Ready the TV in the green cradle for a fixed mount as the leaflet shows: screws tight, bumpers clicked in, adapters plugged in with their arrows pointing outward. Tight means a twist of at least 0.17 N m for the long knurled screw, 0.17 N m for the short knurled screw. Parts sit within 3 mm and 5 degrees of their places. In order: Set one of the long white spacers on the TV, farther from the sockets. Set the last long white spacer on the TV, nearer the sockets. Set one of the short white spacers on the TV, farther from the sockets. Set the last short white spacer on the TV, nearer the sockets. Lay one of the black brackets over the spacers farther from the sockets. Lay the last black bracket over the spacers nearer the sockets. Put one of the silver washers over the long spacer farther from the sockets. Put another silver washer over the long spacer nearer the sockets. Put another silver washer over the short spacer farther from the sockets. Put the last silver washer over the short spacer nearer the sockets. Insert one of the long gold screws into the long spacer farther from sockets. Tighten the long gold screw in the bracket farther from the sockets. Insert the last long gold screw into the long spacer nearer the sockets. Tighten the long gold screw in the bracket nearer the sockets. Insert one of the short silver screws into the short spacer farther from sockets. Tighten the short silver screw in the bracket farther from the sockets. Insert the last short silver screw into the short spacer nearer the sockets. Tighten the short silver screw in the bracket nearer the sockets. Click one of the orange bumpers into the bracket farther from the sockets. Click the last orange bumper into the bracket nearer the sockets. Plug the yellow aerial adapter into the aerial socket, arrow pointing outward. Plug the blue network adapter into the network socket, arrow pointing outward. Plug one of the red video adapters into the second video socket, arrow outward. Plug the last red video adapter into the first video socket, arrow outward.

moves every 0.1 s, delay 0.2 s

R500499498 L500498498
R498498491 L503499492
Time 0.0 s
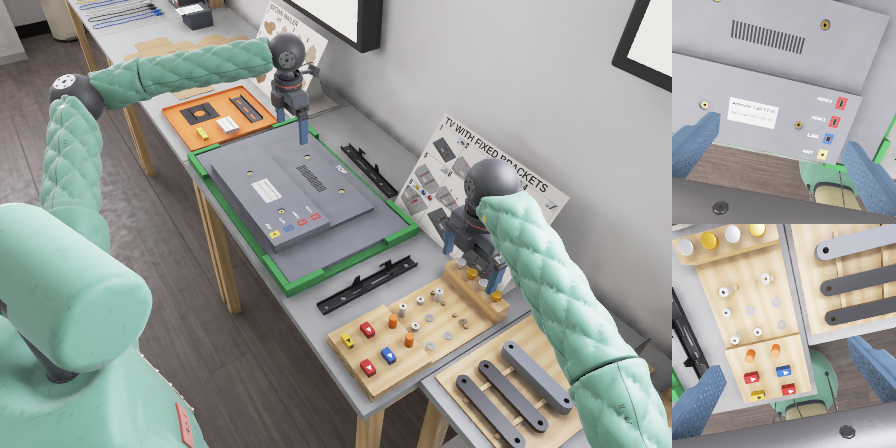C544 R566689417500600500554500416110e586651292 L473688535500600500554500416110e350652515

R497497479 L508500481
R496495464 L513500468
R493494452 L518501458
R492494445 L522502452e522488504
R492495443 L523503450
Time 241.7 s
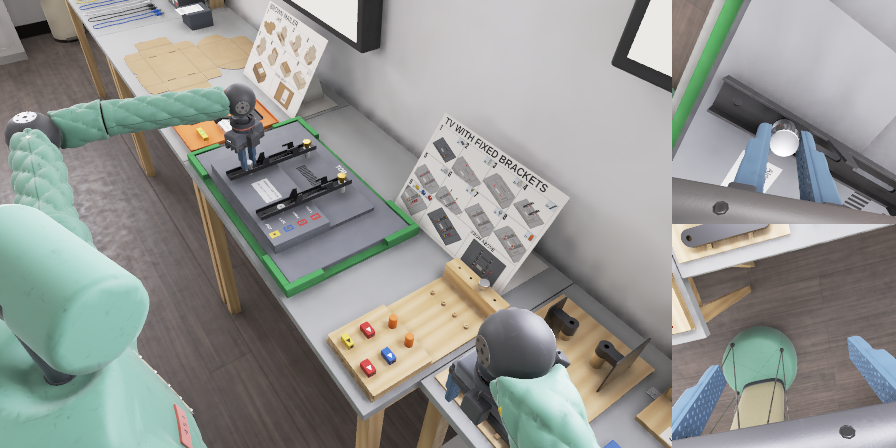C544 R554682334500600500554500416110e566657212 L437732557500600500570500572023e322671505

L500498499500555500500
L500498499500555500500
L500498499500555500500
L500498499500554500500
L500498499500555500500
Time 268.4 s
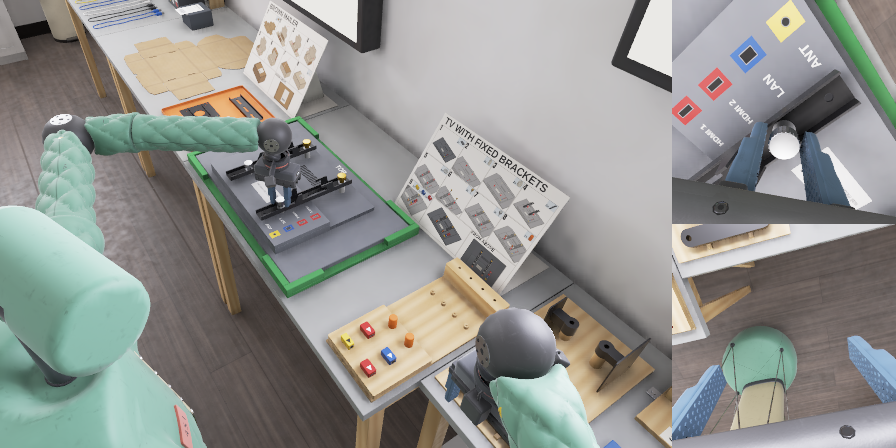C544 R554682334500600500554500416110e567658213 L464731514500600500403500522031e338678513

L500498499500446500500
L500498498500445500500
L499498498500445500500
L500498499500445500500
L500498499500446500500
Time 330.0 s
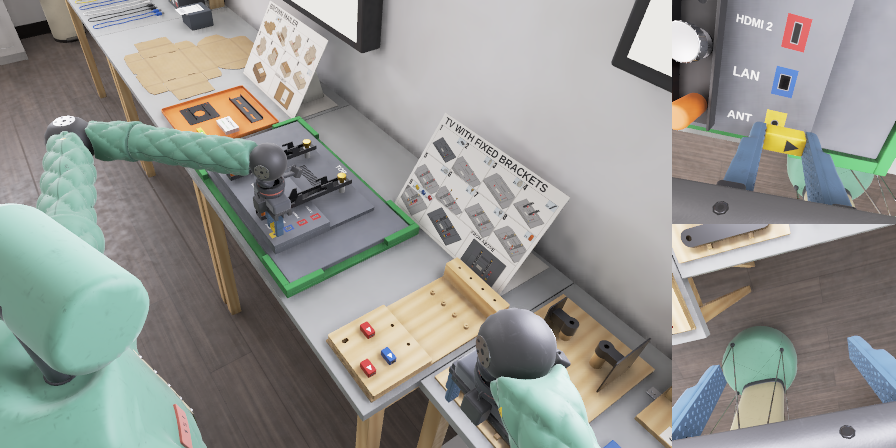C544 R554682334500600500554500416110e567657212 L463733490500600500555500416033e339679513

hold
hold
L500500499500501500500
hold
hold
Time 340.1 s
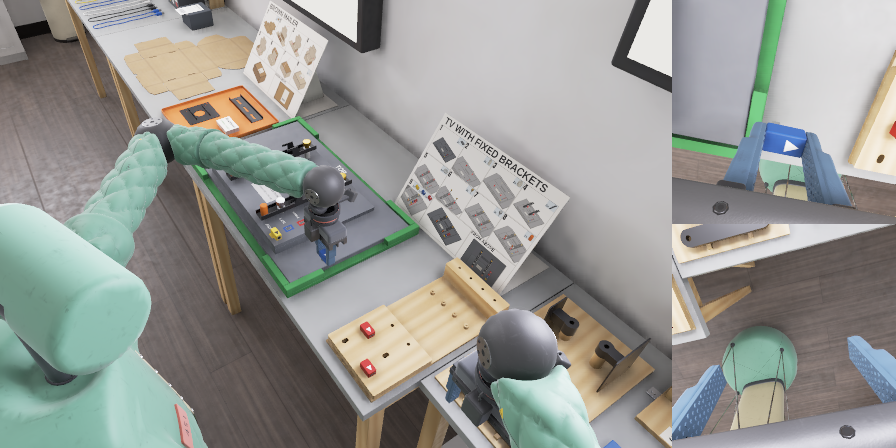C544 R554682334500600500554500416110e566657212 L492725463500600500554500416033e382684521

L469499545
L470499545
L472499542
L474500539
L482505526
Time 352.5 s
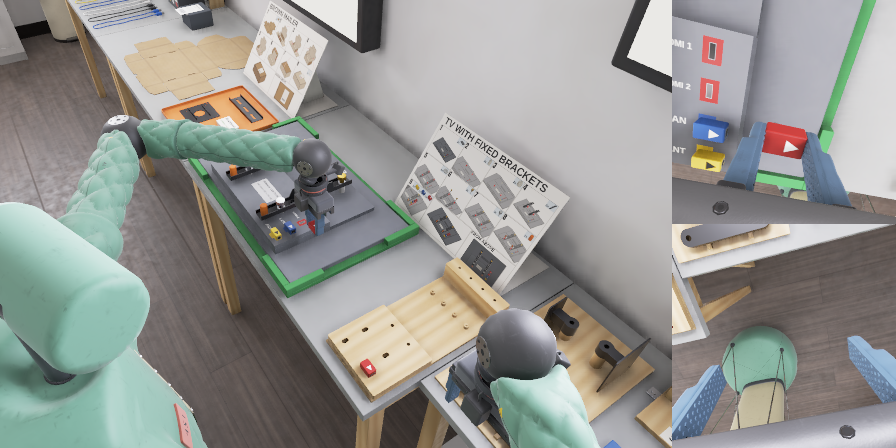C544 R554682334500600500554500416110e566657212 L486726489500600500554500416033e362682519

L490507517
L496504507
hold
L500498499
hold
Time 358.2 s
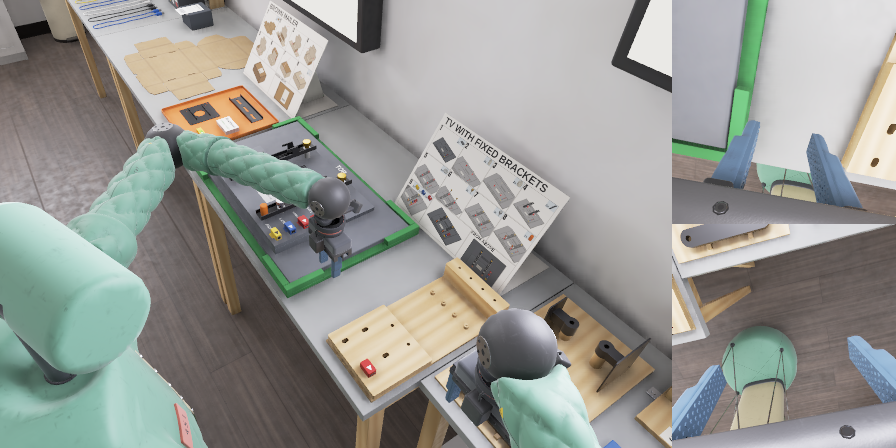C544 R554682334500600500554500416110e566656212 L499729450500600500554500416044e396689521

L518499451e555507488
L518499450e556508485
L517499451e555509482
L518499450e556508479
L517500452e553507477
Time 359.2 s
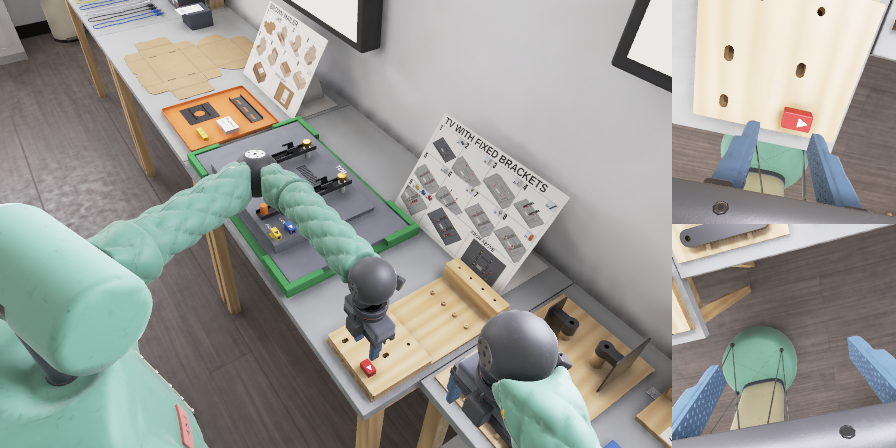C544 R554682334500600500554500416110e567656212 L518733399499600500554501416044e452698503

hold
hold
hold
hold
L499499501
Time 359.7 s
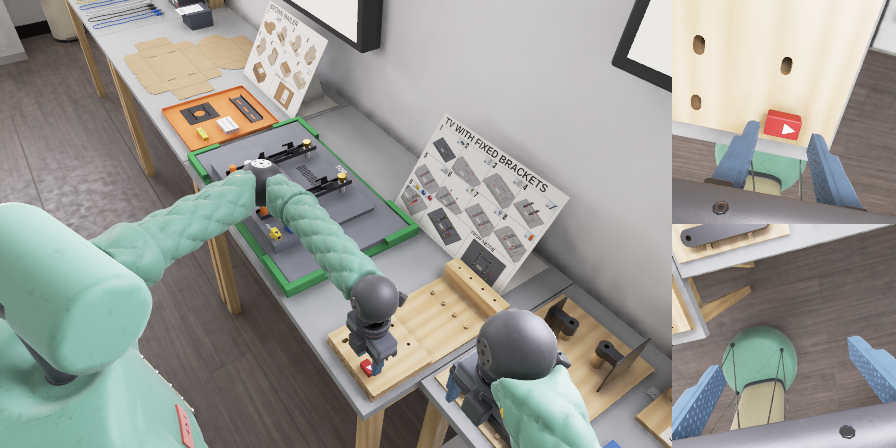C544 R554682334500600500554500416110e567656212 L519740396499600500554500416044e453702501

L498499502
hold
hold
hold
L499506500
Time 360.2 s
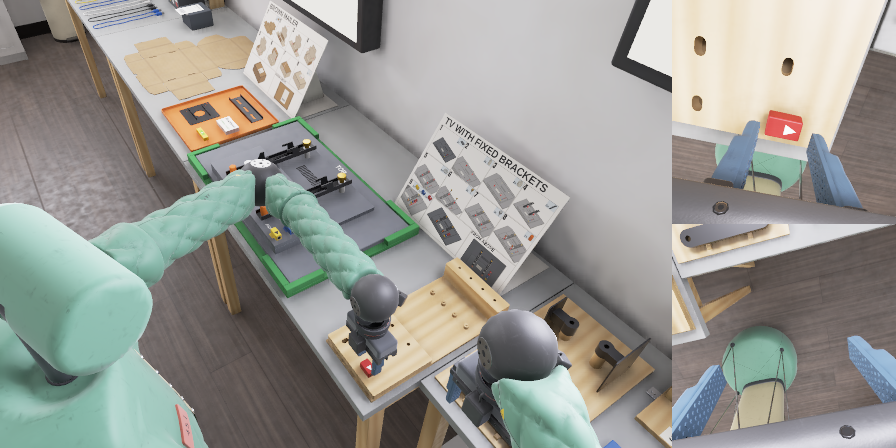C544 R554682334500600500554500416110e567656212 L519740396500600500554500416044e452702501

L499514501
L499516501
L499513500
L498507500
hold
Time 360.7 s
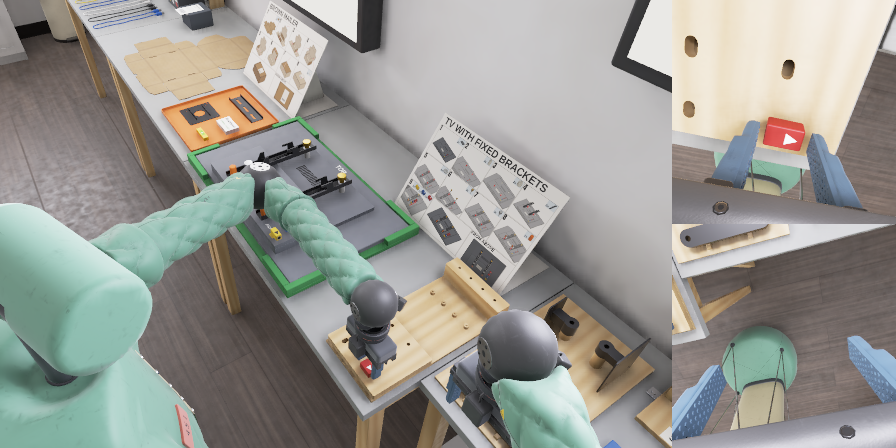C544 R554682334500600500554500416110e567656212 L519745397499600500554500416044e451705501

hold
L499498500500500499479
hold
hold
hold
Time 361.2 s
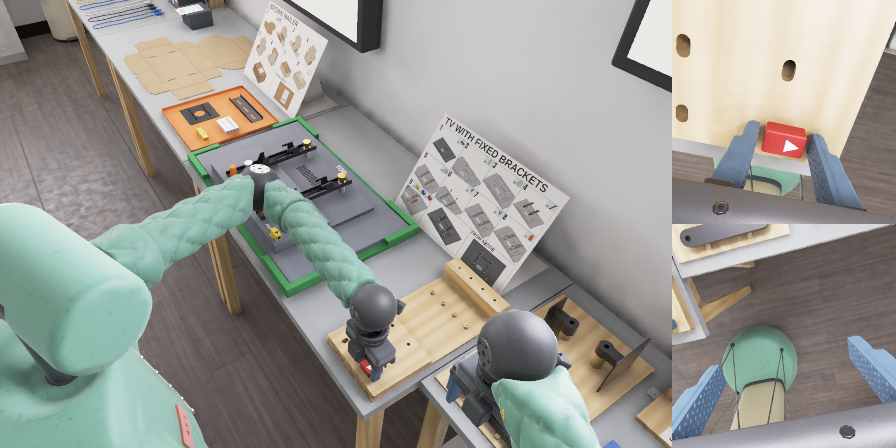C544 R554682334500600500554500416110e567656212 L519747396500600500554500416044e451706501

hold
hold
L499487500
L499473501
L497461507e502477505
L494454515
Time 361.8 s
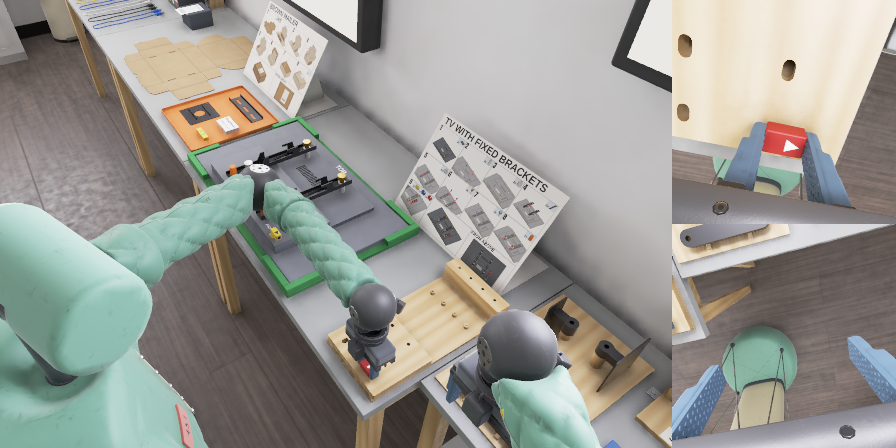C544 R554682334500600500554500416110e567656212 L519743397500600500554500416033e452704501

L490463530
L486476544
L484488552
L484495553
L484499552
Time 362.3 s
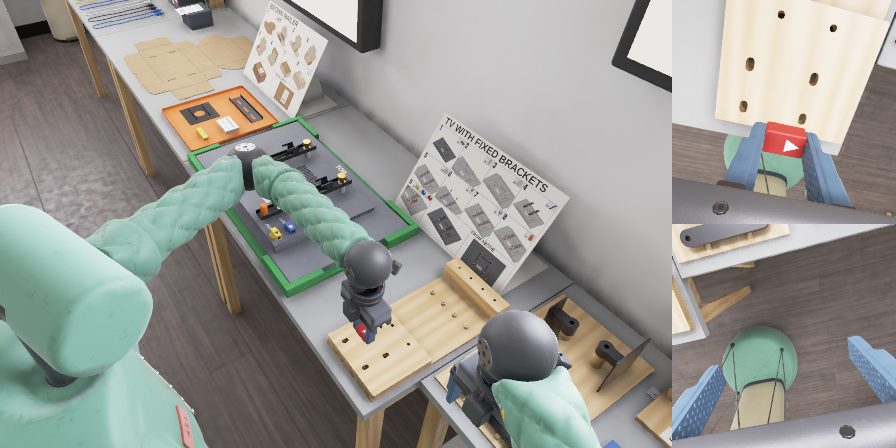C544 R554682334500600500554500416110e567656213 L516726409500600500554500416033e442694509

L484499552
L484499553e450493512
L484499554e452492509
L484499553e455494506
L483499554e456494504
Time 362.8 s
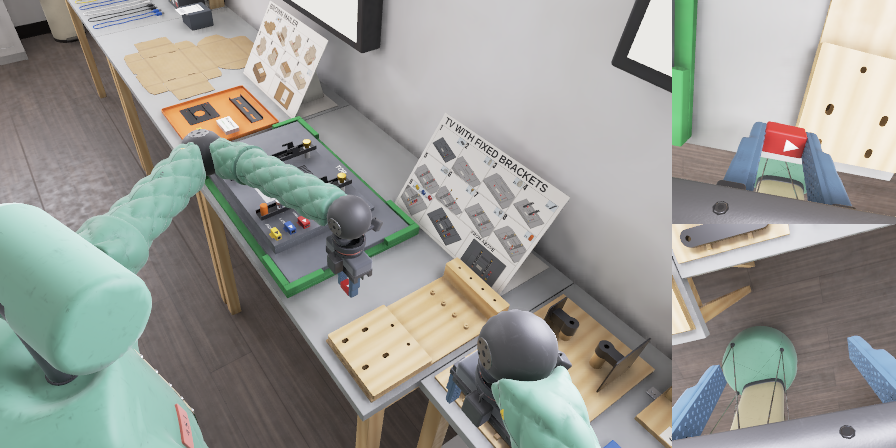C544 R554682334500600500554500416110e566657212 L508725438500600500554499416033e413690518

L483499554e457493503
L484499554
L484499552
L484499552
L484499552
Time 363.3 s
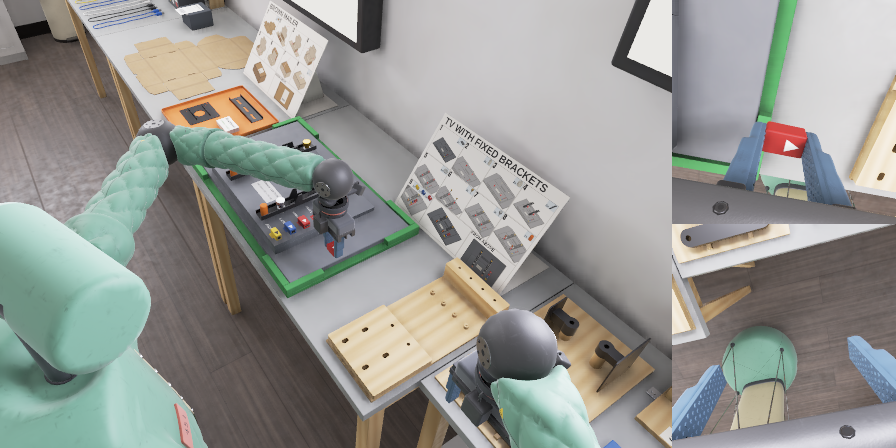C544 R554682334500600500554500416110e566657212 L499725470500600499554499416033e382686521

L485498552
L485498551
L486499546e482494498
L490504533
L494506519
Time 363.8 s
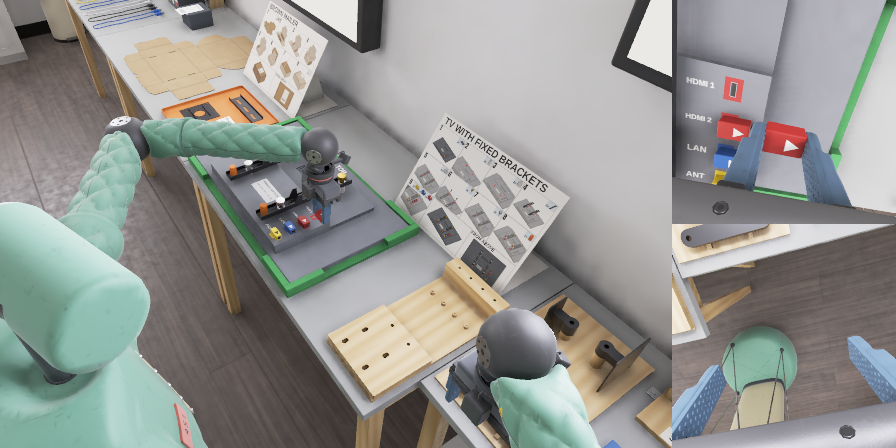C544 R554682334500600500554500416110e566657212 L492725496500600499554499416033e368684520

L497505507
L499501501
hold
hold
hold
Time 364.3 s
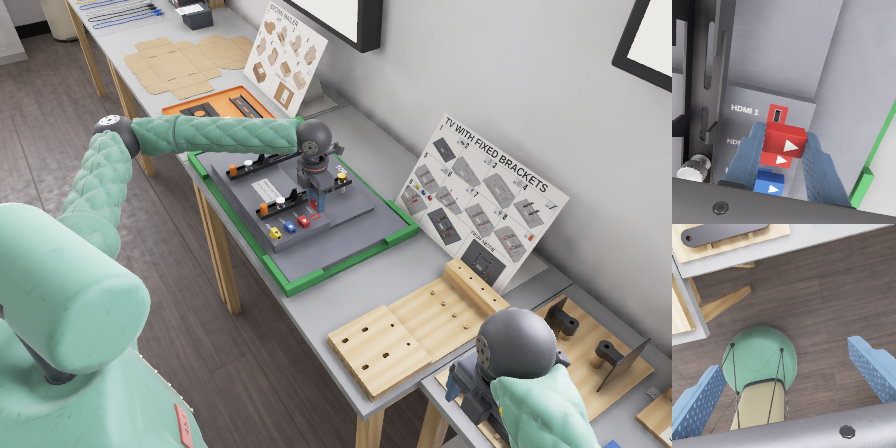C544 R554682334500600500554500416110e566657212 L489728507500600500554500416033e363683519

hold
L500498498
hold
L500498498
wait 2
L499507499
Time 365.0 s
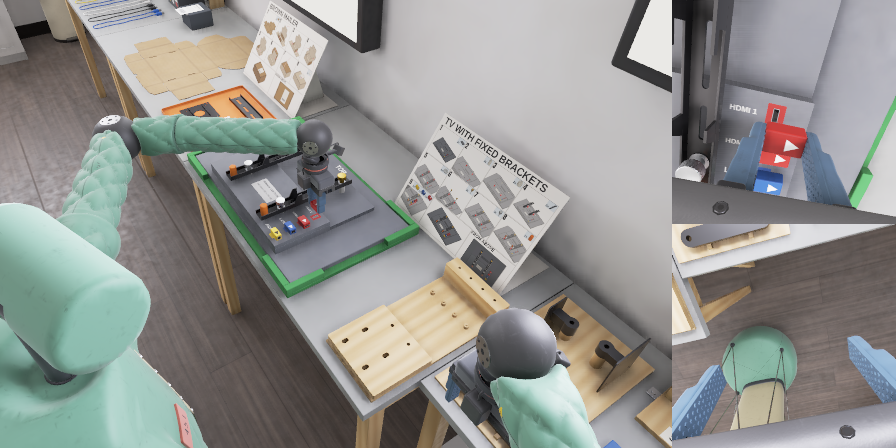C544 R554682334500600500554500416110e566657212 L489728506500600500554500416033e364683520

L499515500
L499516500
L500512499
L500508499
L499506499
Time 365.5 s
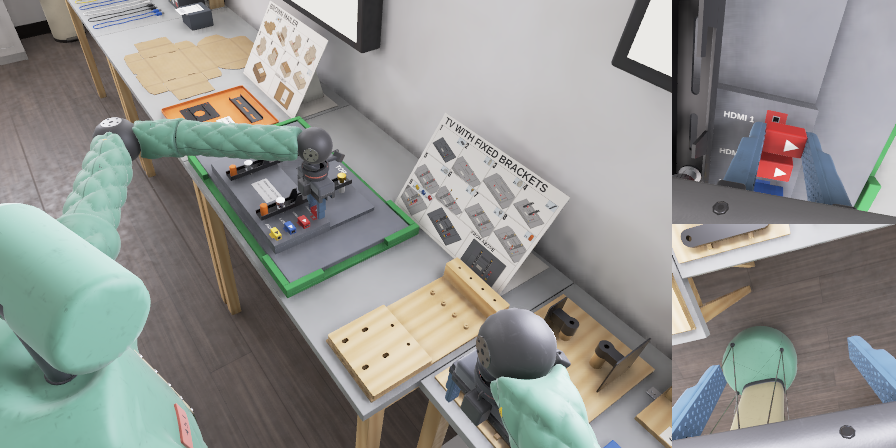C544 R554682334500600500554500416110e566657212 L489735506500600500554500416033e363685519

hold
L499502499500500501500
hold
hold
L499506499
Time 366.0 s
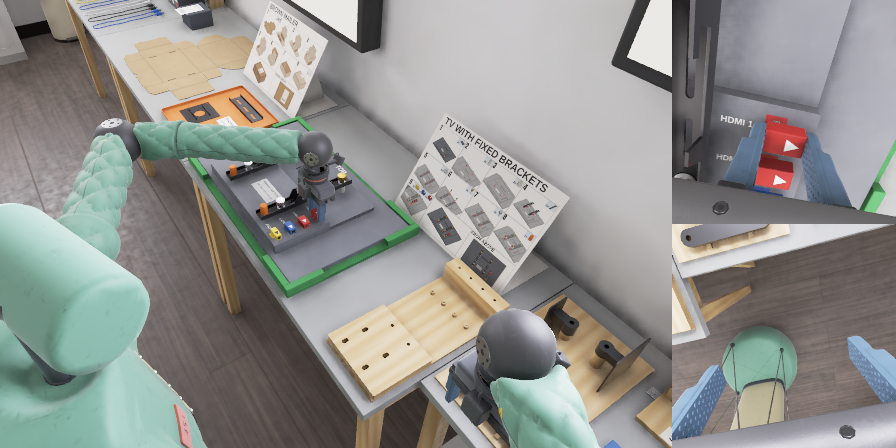C544 R554682334500600500554500416110e566657212 L489736506500600500554501416033e363685519

L499510499
L499513499
L499515499
L499515499
L499515499
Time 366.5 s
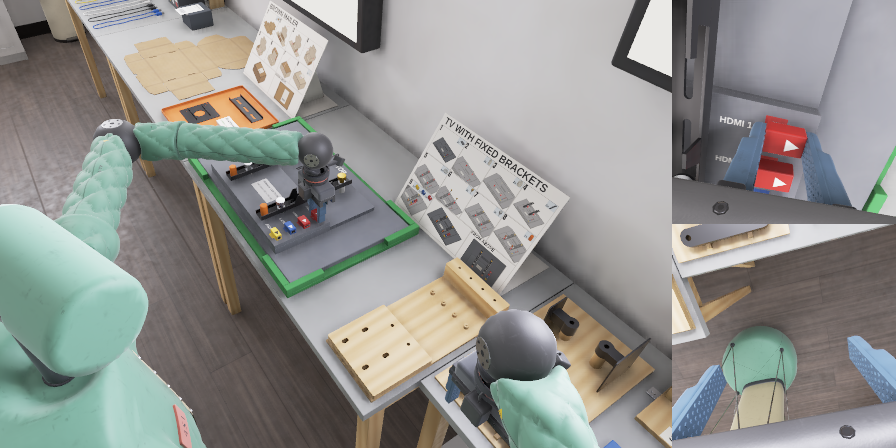C544 R554682334500600500554500416110e567657212 L489737506500600501554501416033e364685519

hold
hold
L499504499
L499498499
L499497499
hold
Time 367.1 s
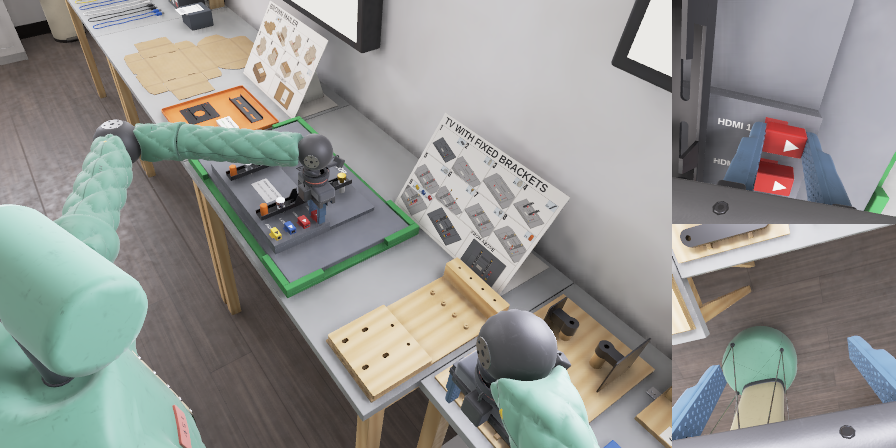C544 R554682334500600500554500416110e567657213 L489738506500600501554501416033e364686519

hold
hold
L500497499500500500511
hold
hold
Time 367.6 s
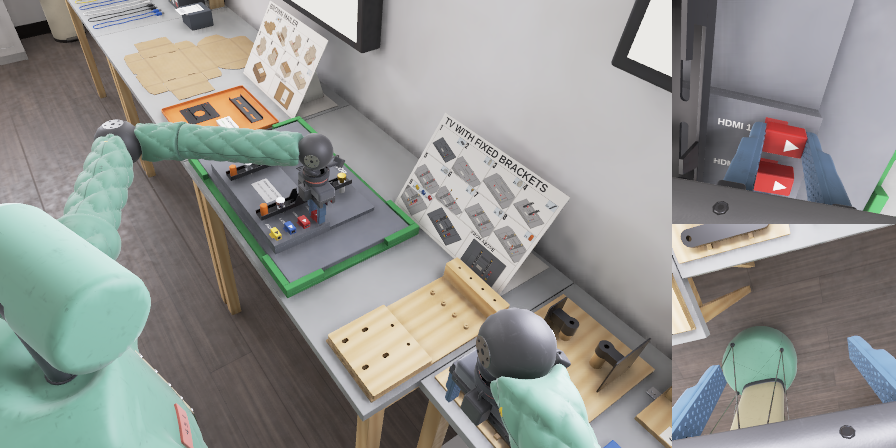C544 R554682334500600500554500416110e566657212 L489738507500600500554500416033e364686519

hold
L499497499
L499488499
L499477498
L499466497e506490502
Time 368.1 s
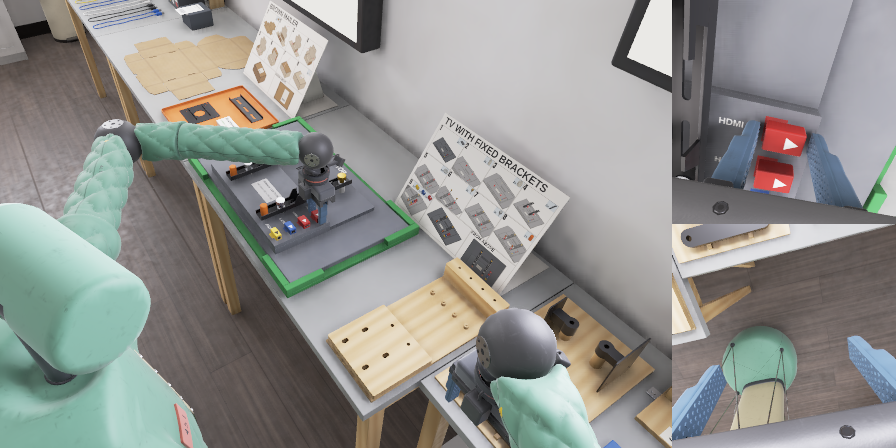C544 R554682334500600500554500416110e566657212 L489735507499600500554500416044e364685519

L498457494500500500540
L494453487500500500540
L490456479500500500540
L487461473500500500540
L486466468500500500527
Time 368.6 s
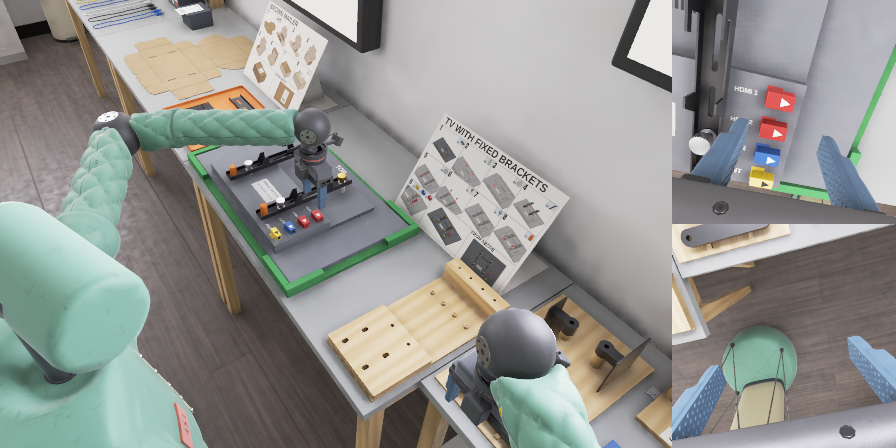C544 R554682334500600500554500416110e566656212 L487714501500600500554500416084e363679520

L485470467
L486472469
L489479476
L492485483
L496492491
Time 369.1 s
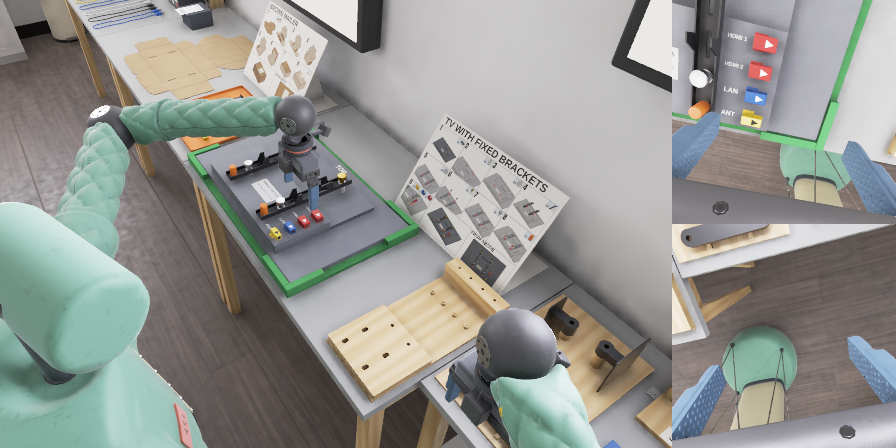C544 R554682334500600500554500416110e566656212 L480700487500600500554500416110e362676520

hold
hold
hold
hold
hold
hold
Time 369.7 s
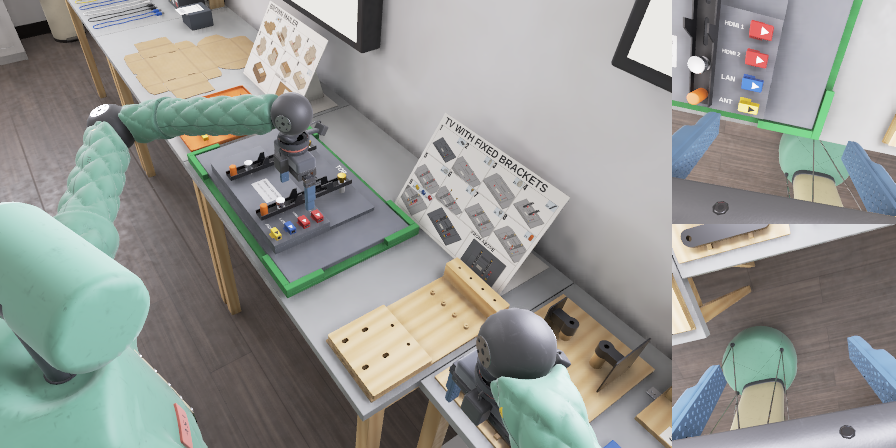C544 R554682334500600500554500416110e566656212 L479697484500600500554500416110e363675520

L499499500
hold
hold
hold
hold
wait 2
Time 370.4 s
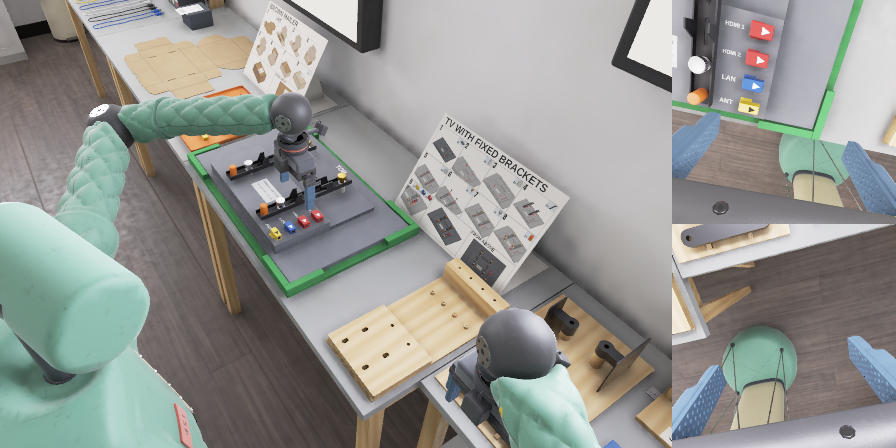C544 R554682334500600500554500416110e566656212 L479697484500600500554500416110e362675520

hold
hold
hold
hold
hold
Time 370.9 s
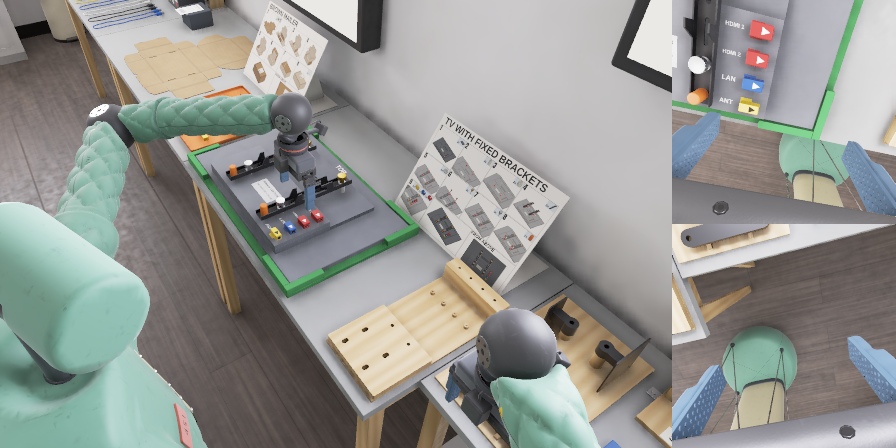C544 R554682334500600500554500416110e566656212 L479697484500600500554500416110e362675520

done
